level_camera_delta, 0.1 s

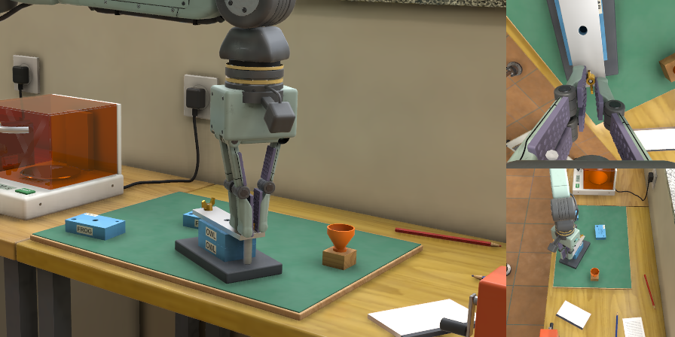R 4 265 915, 0 100 0, 93 0 37, 9. Camera 346, 1 22 97, 100 -3 0

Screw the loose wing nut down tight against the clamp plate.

R499500500500522500498
